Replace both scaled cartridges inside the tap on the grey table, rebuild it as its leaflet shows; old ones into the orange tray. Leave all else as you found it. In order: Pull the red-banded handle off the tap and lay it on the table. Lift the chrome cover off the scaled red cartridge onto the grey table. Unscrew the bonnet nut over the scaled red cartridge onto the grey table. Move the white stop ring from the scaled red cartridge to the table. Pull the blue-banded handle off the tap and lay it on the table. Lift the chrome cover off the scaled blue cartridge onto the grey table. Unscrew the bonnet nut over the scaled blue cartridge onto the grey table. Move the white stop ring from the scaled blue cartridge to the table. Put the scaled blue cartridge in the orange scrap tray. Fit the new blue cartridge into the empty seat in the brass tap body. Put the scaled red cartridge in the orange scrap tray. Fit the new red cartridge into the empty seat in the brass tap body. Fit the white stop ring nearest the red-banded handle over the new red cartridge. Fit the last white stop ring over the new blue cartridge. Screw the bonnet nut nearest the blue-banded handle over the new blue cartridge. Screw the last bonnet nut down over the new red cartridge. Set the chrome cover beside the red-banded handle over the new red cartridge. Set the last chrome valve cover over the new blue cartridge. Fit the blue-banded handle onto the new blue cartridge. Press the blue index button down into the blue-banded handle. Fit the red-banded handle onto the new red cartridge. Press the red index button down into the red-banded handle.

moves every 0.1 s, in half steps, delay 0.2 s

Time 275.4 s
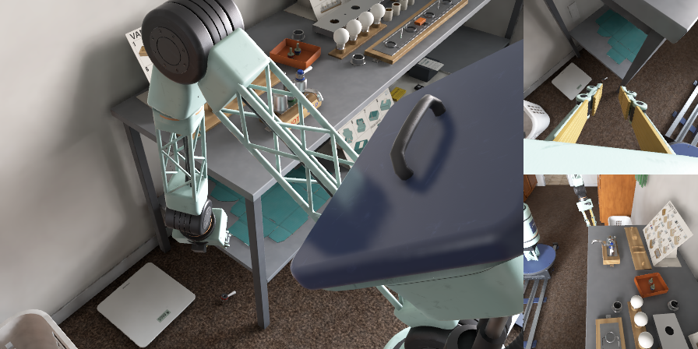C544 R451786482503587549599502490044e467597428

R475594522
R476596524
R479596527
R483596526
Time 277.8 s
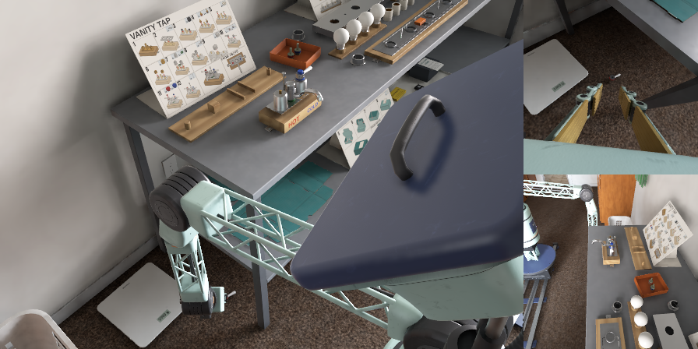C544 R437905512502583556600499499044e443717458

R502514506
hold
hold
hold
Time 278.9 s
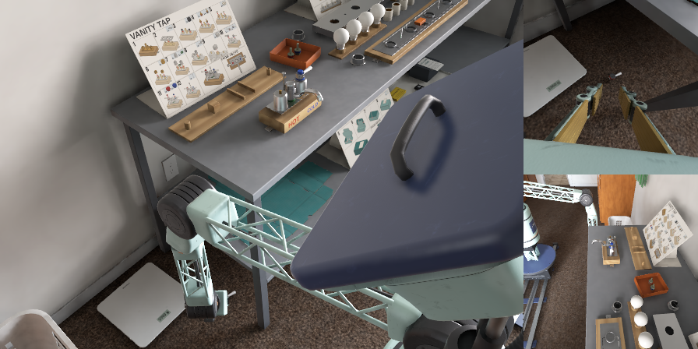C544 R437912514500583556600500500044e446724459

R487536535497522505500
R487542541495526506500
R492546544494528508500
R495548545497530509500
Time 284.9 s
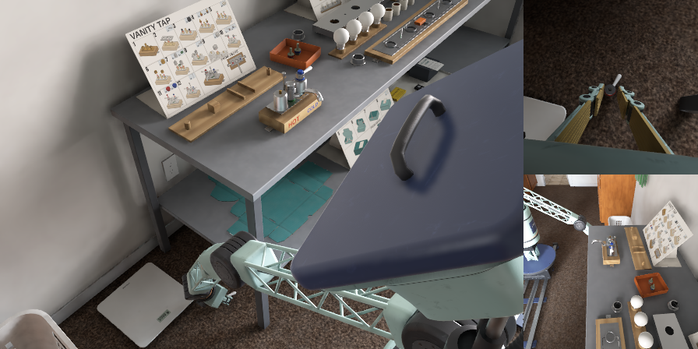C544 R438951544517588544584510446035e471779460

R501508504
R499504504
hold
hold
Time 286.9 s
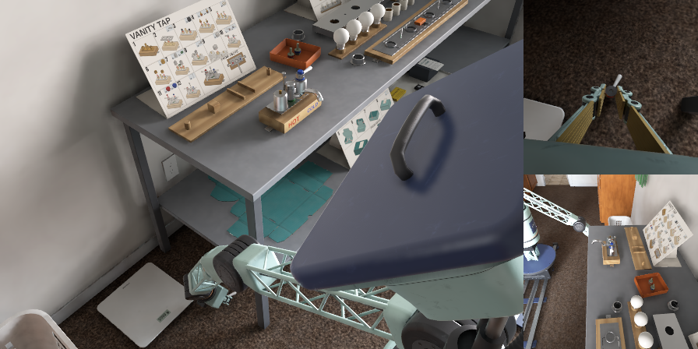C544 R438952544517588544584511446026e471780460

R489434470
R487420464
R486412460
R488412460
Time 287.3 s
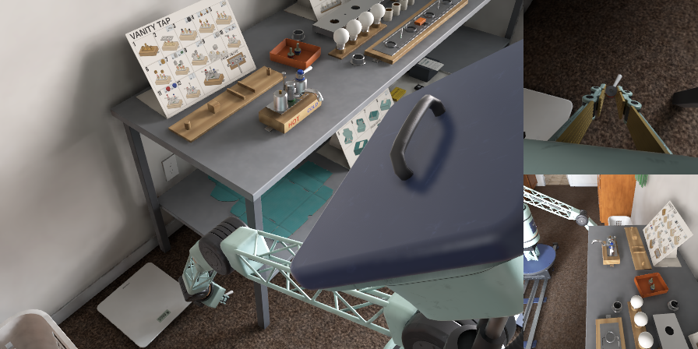C544 R436942539516588545584512447026e463763463

R487410462
R487410464
R488408466
R488408468
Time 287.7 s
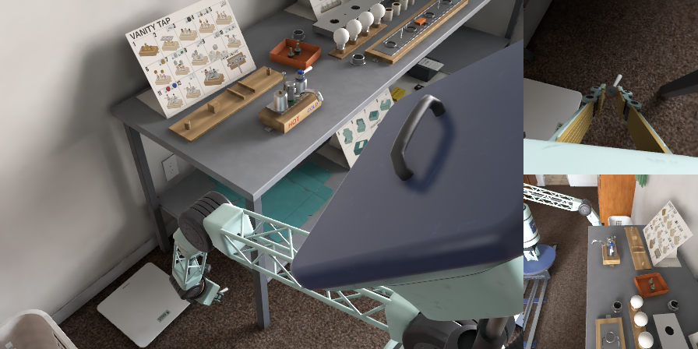C544 R432924531515588545584512447026e453740463

R488408468
R491410469
R492408471
R492408473
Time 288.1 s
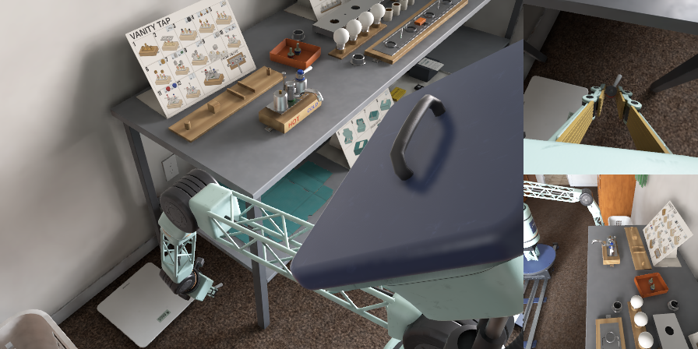C544 R429905524516588544584512447026e447719461

R491406476
R493408477499500496500
R493406477499498496500
R494406479499498496500
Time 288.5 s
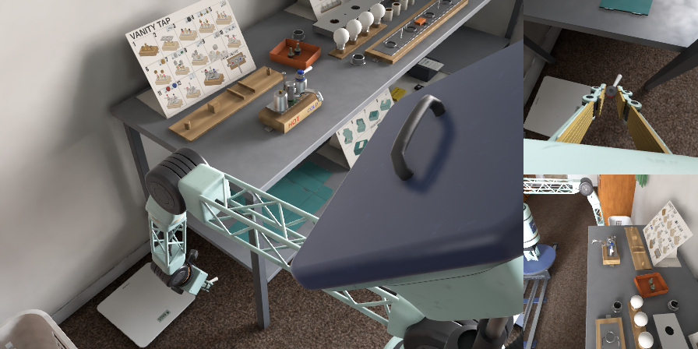C544 R427886518516588544584512447026e443699458

R494404481499498496500
R495406483
R497404482499498498500
R497406484
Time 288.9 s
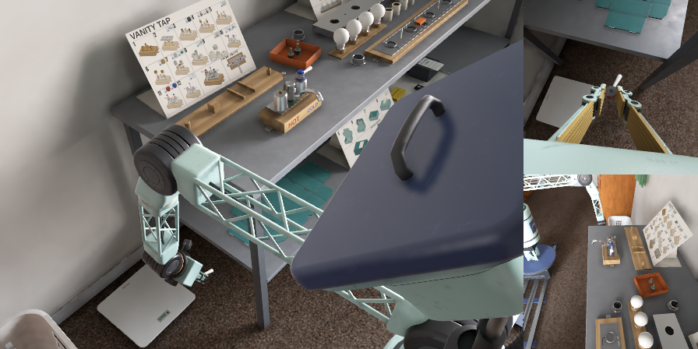C544 R426867513515588544585511449026e442680455

R498404486499498496500
R499406488499498496500
R501404489499498498500
R501404489499498498500
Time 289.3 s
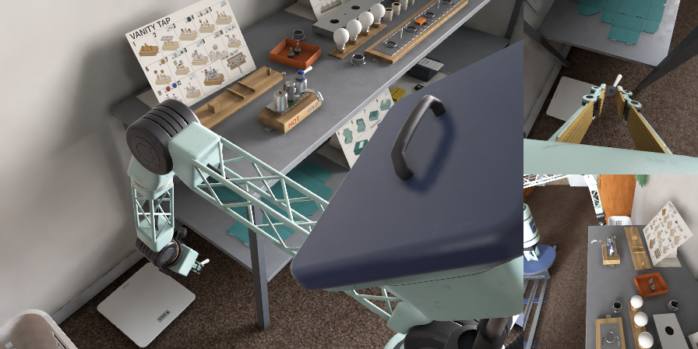C544 R425847509514588545586511451026e443661450

R502404491499498496500
R502404491499498496500
R502404493499498498500
R505404494499498498500
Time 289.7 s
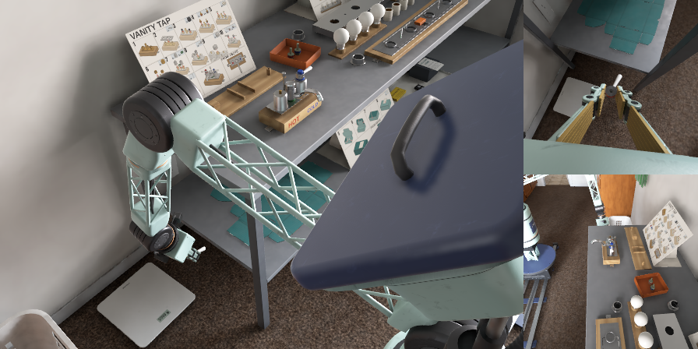C544 R425828507513588545588511453026e447642446

R503406497499496498500
R503404497
R504402499499498498500
R506404498499498498500
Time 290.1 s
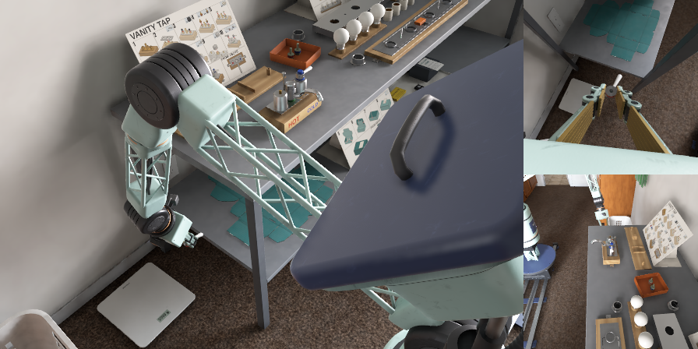C544 R425808506512588545589511456026e454624441

R506406500499496498500
R509406502
R509406503499498498500
R510406505499498498500
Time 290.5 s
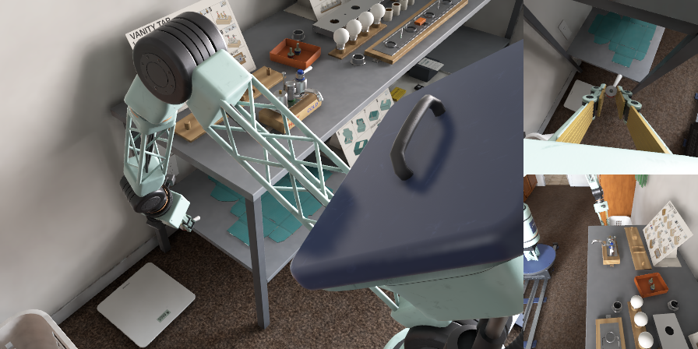C544 R426787505510588546590511458026e462608436

R515406508501496498500
R519408513
R524410518500498500500
R530414523499496498500
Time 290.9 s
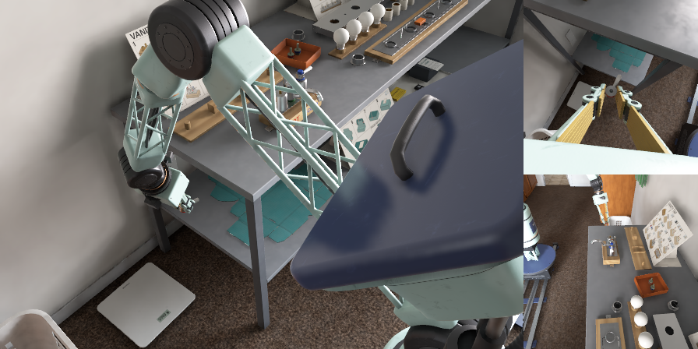C544 R429768506510588546591510461026e472593430

R536420529499496498500
R543428539
R552442549500498500500
R558454556
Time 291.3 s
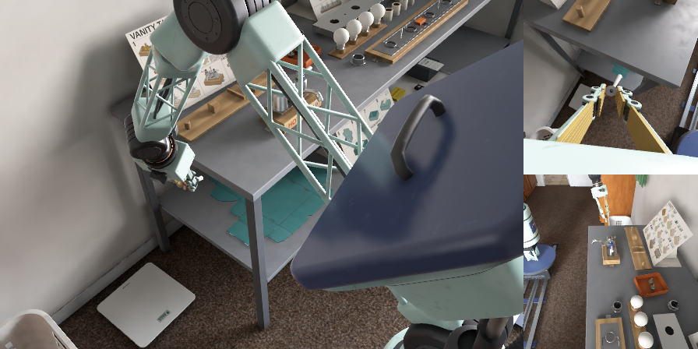C544 R435749510508588546593510464026e485581427

R562470563
R563482567
R566492568
R568498568
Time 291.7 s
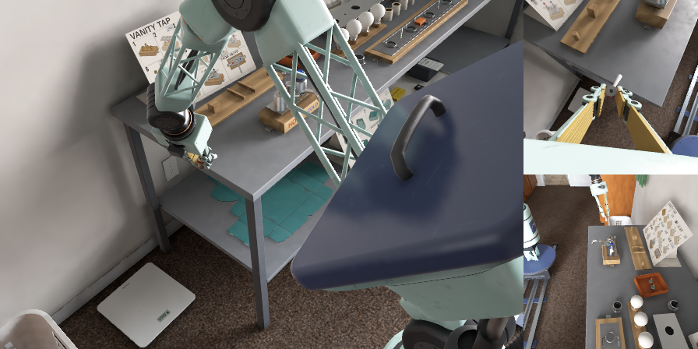C544 R447739522507589545593511465026e496575430

R566502568
R566506568
R565514564
R560526562
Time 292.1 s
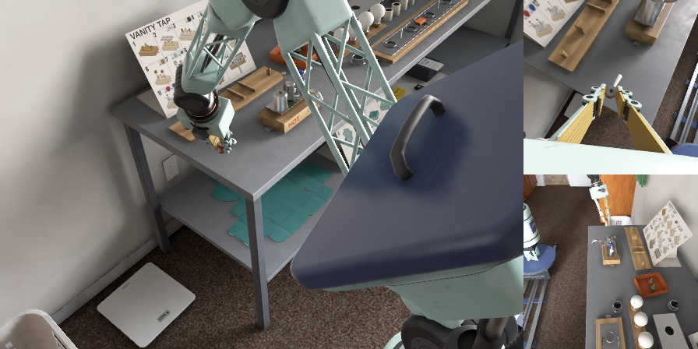C544 R460739536507589545593510464026e505575438

R545540547
R530552531
R513546515
R503530503
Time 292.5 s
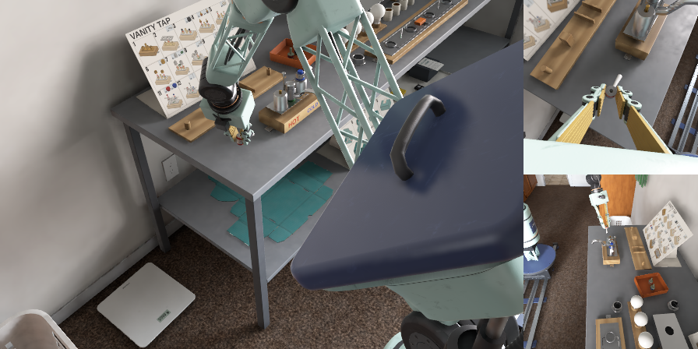C544 R473744549507589545593510464026e510579448

R498514499
hold
hold
hold
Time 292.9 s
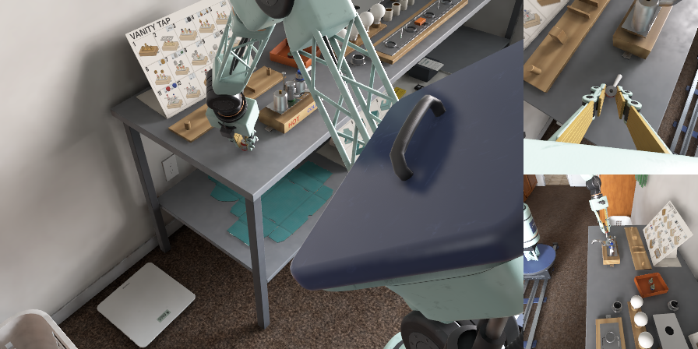C544 R474751551508588546593510464026e508583452

hold
R500502500
R500506500
R500508500
R500508500
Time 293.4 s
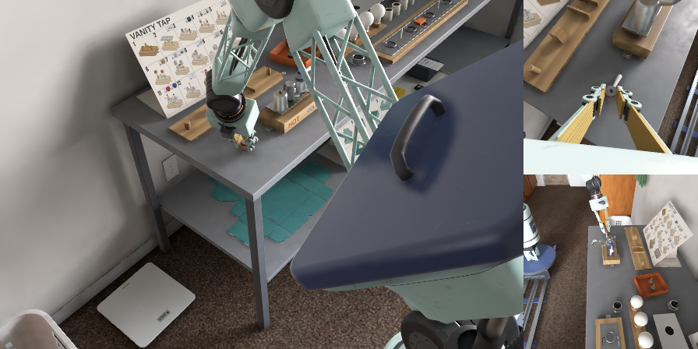C544 R474751551508588546593510464026e508583452

R499506498
R499508498
R500500500
hold
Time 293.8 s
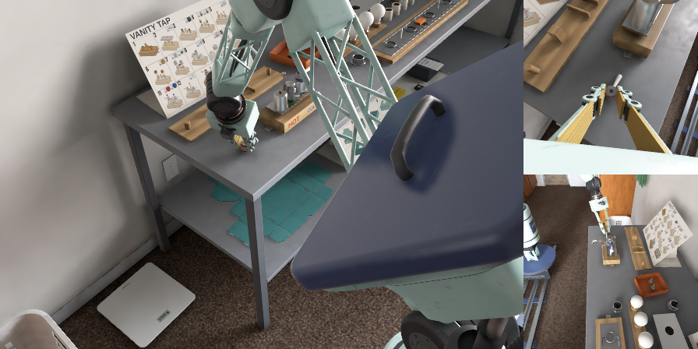C544 R474752551508588546593510464026e508584453

hold
hold
hold
hold
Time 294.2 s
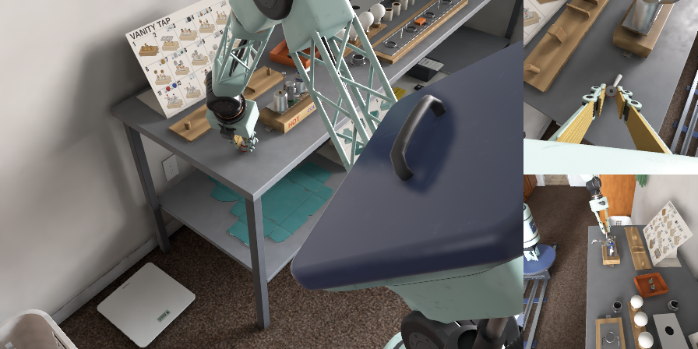C544 R474752551508588546593510464026e508584453

R500500500500500500518
hold
hold
hold
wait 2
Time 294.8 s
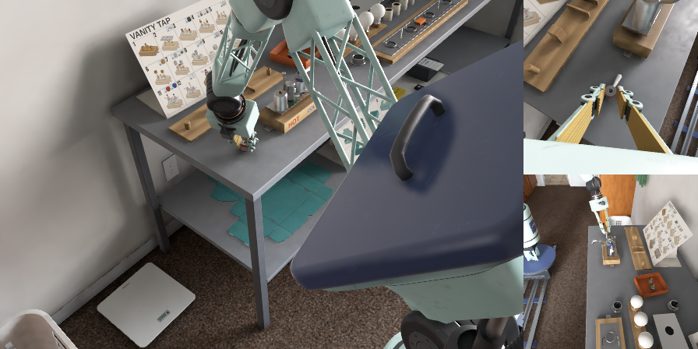C544 R474752551508588546593510464037e508584453

hold
hold
hold
hold
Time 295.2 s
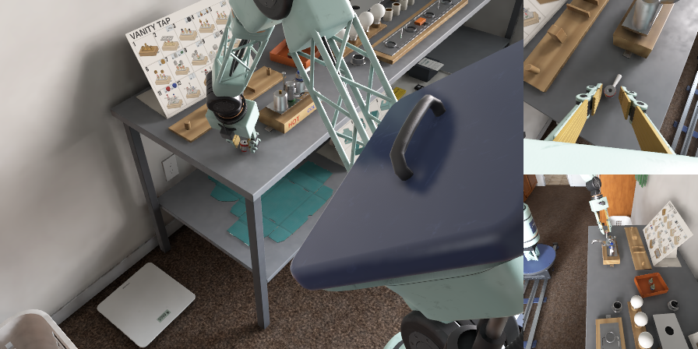C544 R474752551508588546593510464045e508584453

hold
hold
hold
hold
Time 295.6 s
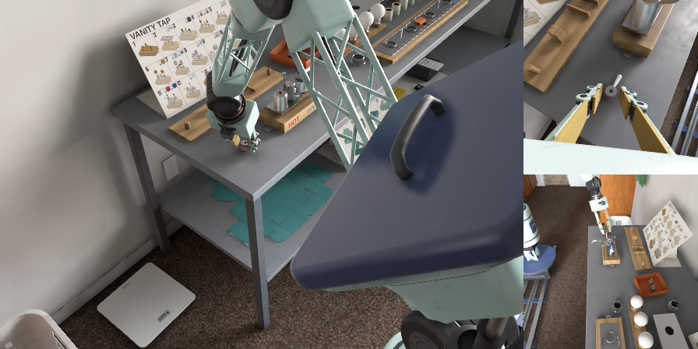C544 R474752551508588546593510464045e508584453

hold
hold
hold
R499500498507502494500
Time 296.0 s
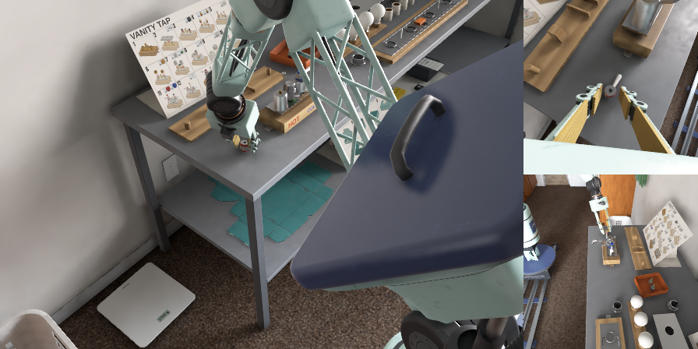C544 R474752551508588546593510464045e508584453

R499498496514506490500
R494498495520510484500
R495496497523514481500
R493498498527514478500
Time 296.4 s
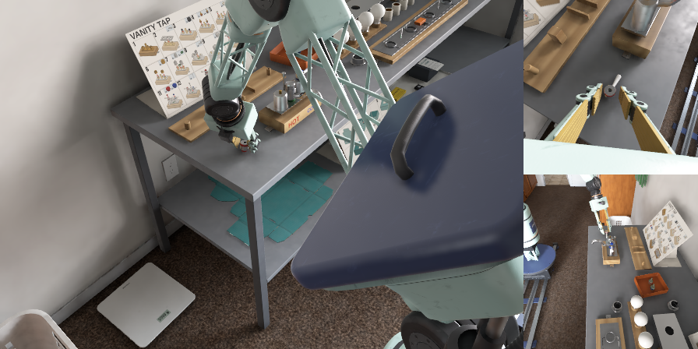C544 R474752550513585551592508462045e503585451

R496498499529514477500
R494504500529514477500
R494506500529514477500
R495504497529514477500
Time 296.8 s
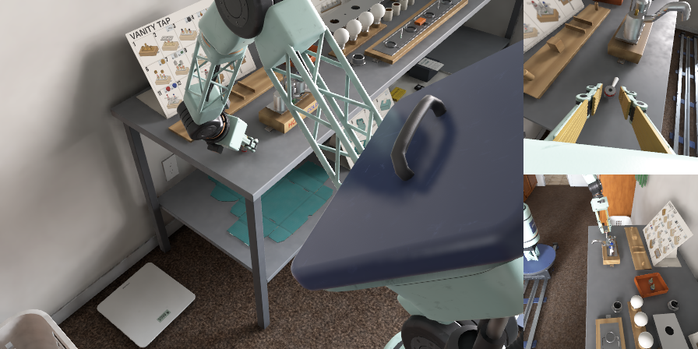C544 R474752550527574561590503456045e493590449

R495504497531514476500
R494506500531514476500
R496506501529514477500
R498506501529514477500
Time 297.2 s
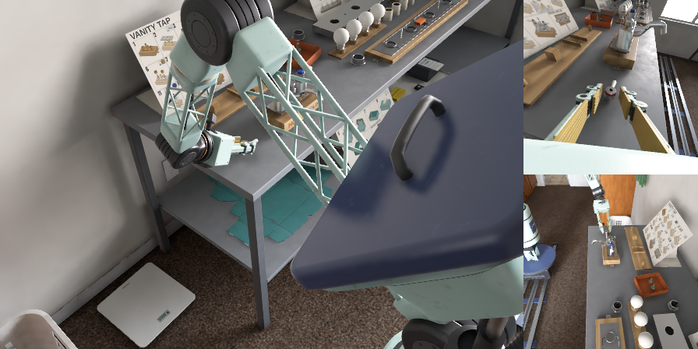C544 R473753549545554571584500446045e475607450

R498506501531514476500
R496508499531514476500
R498506499529514479500
R498504501526512482500
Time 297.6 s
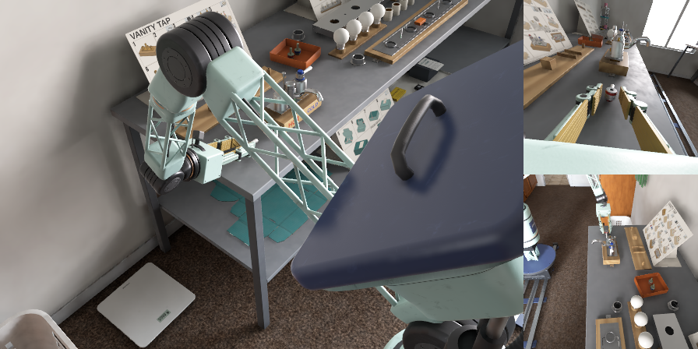C544 R472754550557535574579499439045e465619451

R498504501520508484500
hold
R502502499505502494500
R502498499
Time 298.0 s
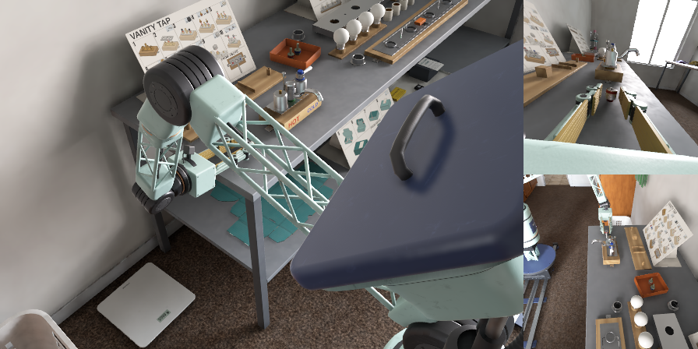C544 R471755550567516573574500432045e456636454

hold
R500500500
R500504500
R500506500
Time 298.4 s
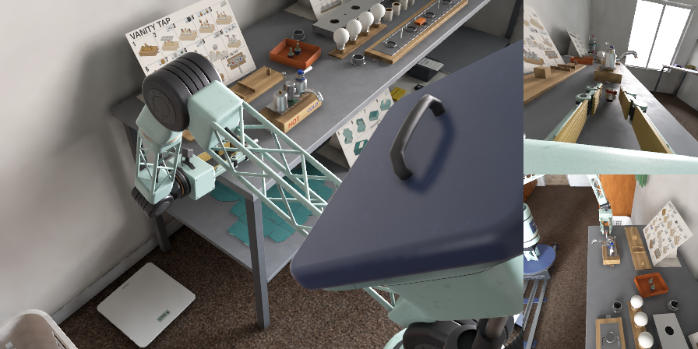C544 R472755550568512572573500432045e455639455

R500506500
R500506500
R500504500
R500502500500500500477
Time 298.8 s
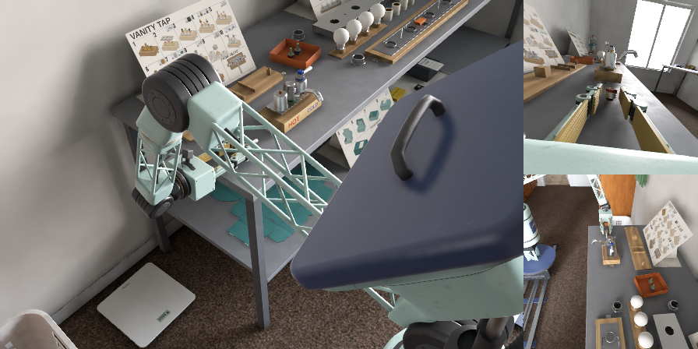C544 R472756550568512572573500432045e455640455

hold
hold
hold
hold
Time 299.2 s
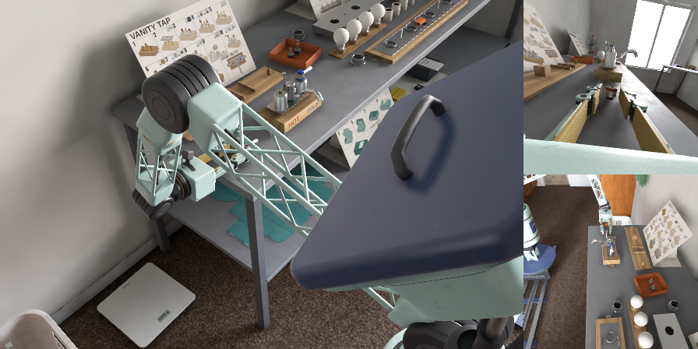C544 R472756550568512572573500432043e455640455

hold
hold
R500500500500500500493
R500500500500500500504
hold
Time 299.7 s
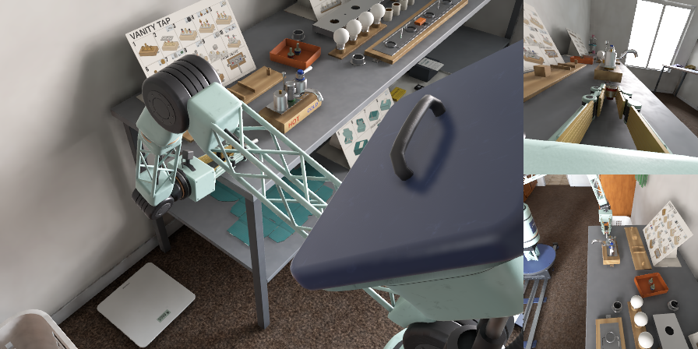C544 R472756550568512572573500432027e455640455

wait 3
R500484500
R500466500
R500448500
R500442500
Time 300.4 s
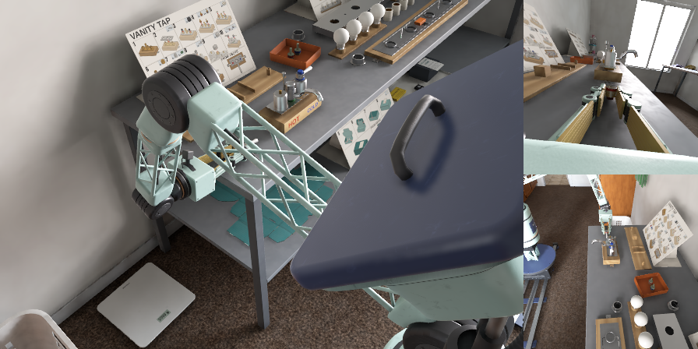C544 R472755550568512573573500432027e455640455

R500450500
R500466500
R500484500
R500494500504500501500
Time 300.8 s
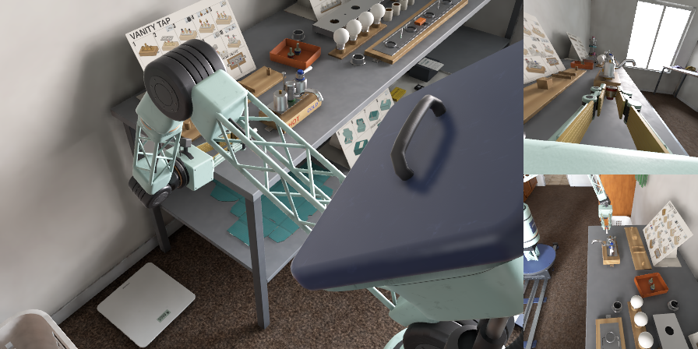C544 R472745550567513573573500432027e458630452

R501500502515502514500
R500500500527506529500
R500500500542508544500
R498500501551510554500
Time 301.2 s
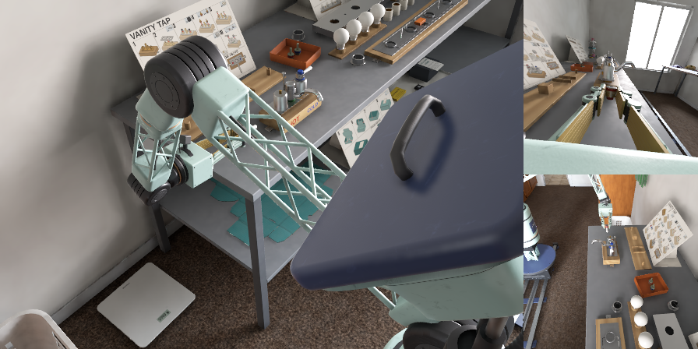C544 R472742550568512573573506432027e459629452

R500500500555510559500
R500500500557510560500
R500500500557510560500
R500500500557510560500
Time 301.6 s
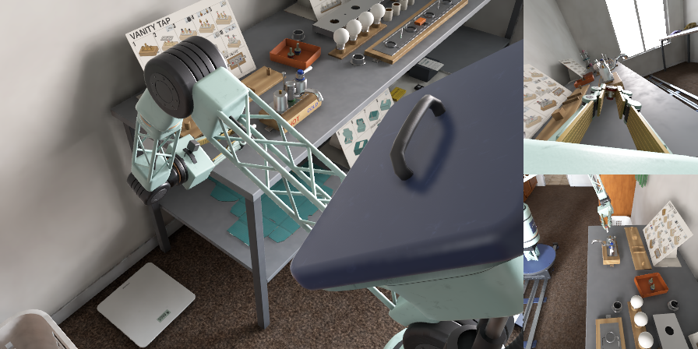C544 R472742550568513572557554437027e459629452

R500500500555510561500
R500500500555510561500
R500500500557512560500
R500500500557512560500
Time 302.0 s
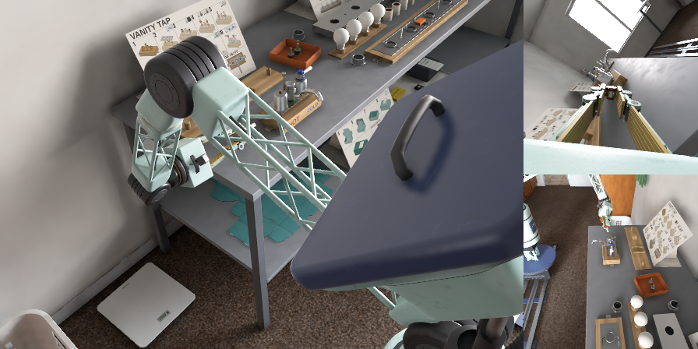C544 R472742550567512573520592466027e459629452

R500500500557510560500
R500500500557510560500
R500500500557510560500
R500500500557510560500
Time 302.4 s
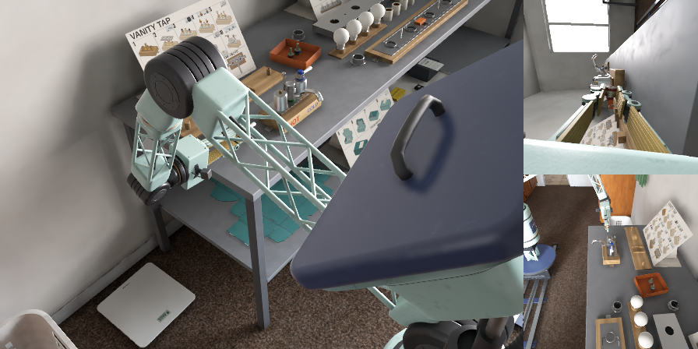C544 R472742550568512572475597507027e459629452

R500500500558510562500
R500500500556510563500
R500500500555510561500
R500500500552510556500
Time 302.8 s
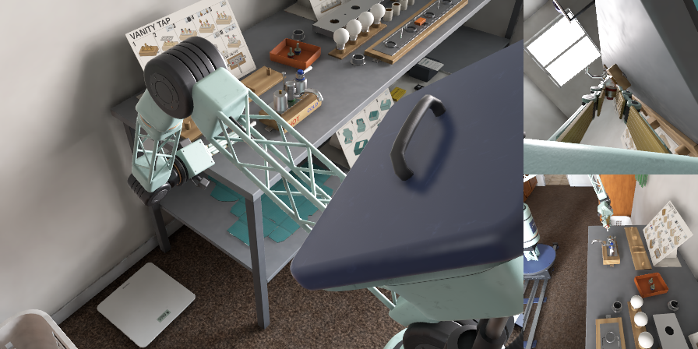C544 R472743550568512573439565546027e459629452

R500500500534506536500
hold
hold
R500500500500500500500
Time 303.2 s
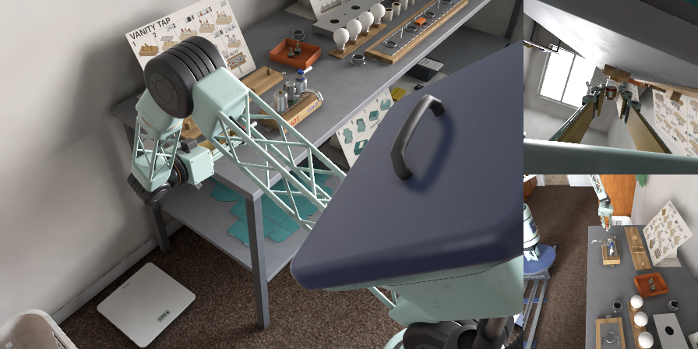C544 R472743550568513573427519565027e459629452

hold
hold
R500498500515504514500
R500502500526506526500
R500514500518504520500
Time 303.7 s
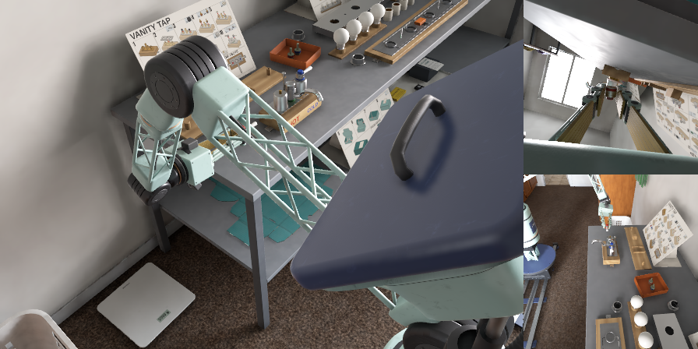C544 R472743550567513573426517565027e459629452

R500530500506500507500
R500544500
R500552500
R500542500
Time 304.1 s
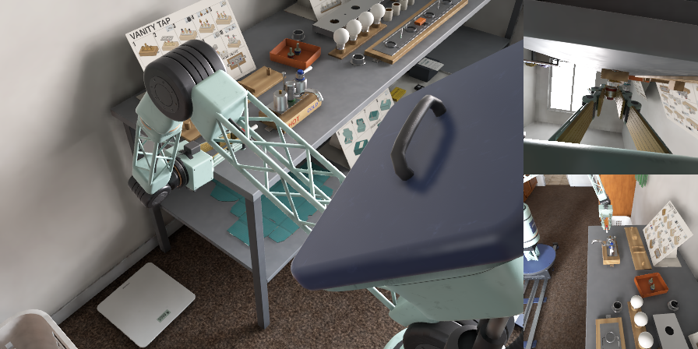C544 R472747550568513572427500568027e458631453

R500528500
R500512500
hold
hold
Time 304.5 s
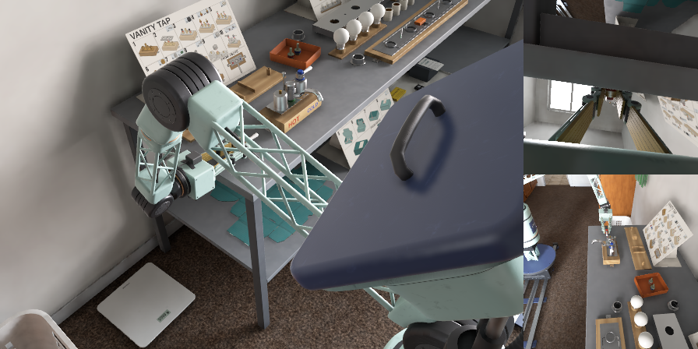C544 R472754550568512573427501568027e455639455

hold
R500502500
R500504500
R500508500
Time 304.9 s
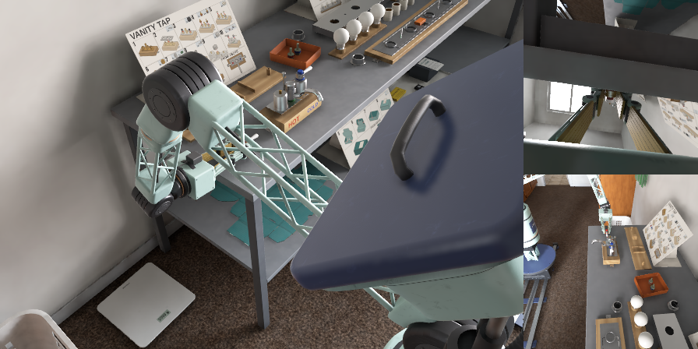C544 R472755550568513573427501568027e456639455

R500508500
R500506500
hold
R500502500501500502517
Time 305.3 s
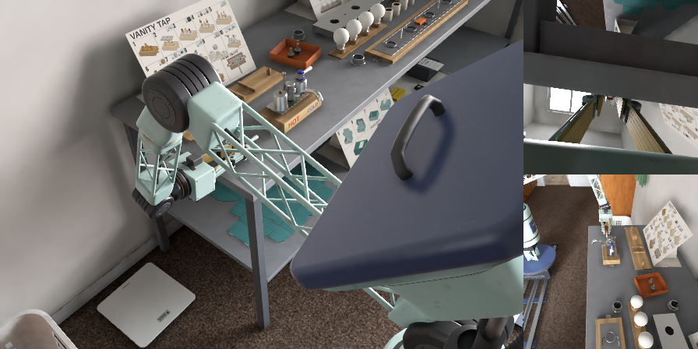C544 R472756550568512573427501568027e455640455

hold
hold
hold
hold
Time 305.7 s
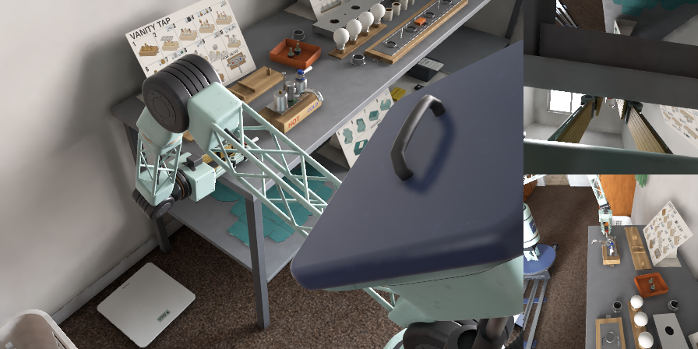C544 R472757550567513573427500568037e455640455

hold
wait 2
R500494500493500506500
R500490500487500512500
R502484499479500521500
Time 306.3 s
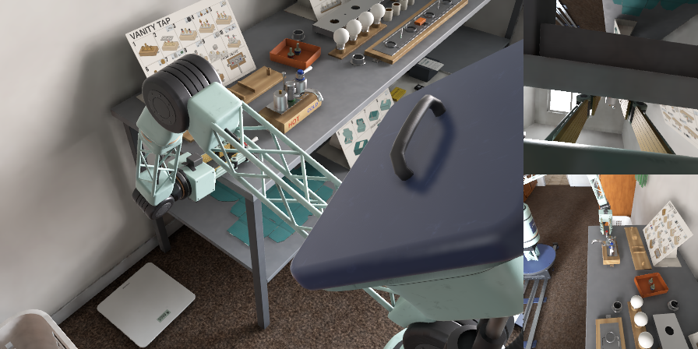C544 R472757550567513573427500568044e455640455

R501488502472500525500
R502488501471500527500
R503494503469500530500
R505496503469502530500
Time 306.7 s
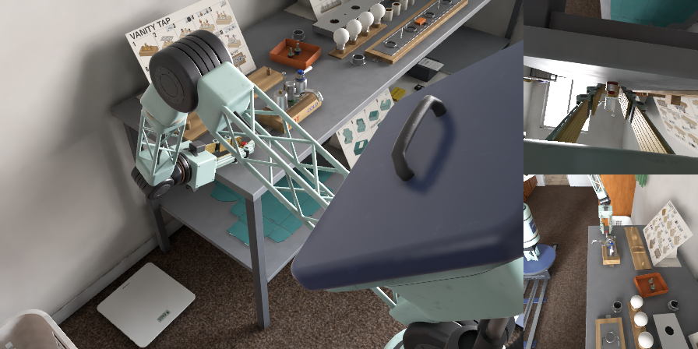C544 R472754550564533569427500568044e461627453

R503496503467502530500
R501498504467500529500
R503496503469500530500
R503498503469500530500
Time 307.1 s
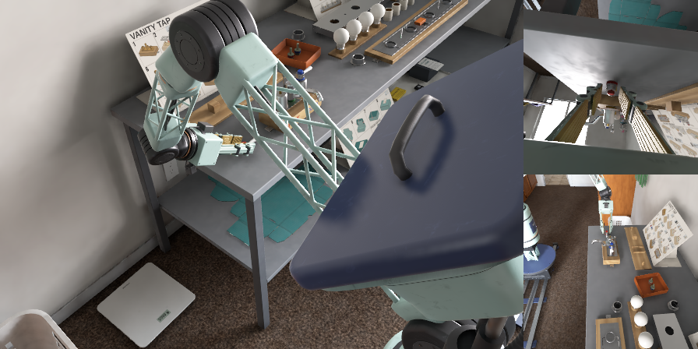C544 R472753550556558559427500568044e473610452

R505498503469500530500
R506498505469500530500
R505498503469500530500
R503500503469500530500
